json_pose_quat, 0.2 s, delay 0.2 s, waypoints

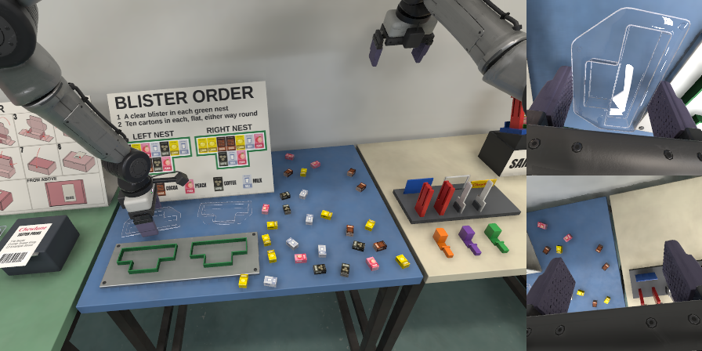R 269 -135 324, 37 0 -93, 0 -100 0, 94. L 86 494 29, 1 0 -100, -99 -12 -1, 79. Base. Camera -456 207 576, 78 0 -63, -6 -100 -6
{"right": {"position": [0.269, -0.135, 0.324], "rotation": [0.001, 0.982, 0.001, 0.190], "gripper": 0.094}, "left": {"position": [0.086, 0.494, 0.029], "rotation": [0.001, -0.750, 0.662, -0.002], "gripper": 0.079}, "base": [0.000, 0.000, 0.000]}

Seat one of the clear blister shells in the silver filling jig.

{"left": {"position": [0.080, 0.494, 0.054], "rotation": [0.002, -0.665, 0.746, -0.002], "gripper": 0.076}, "base": [-0.001, 0.000, 0.000]}
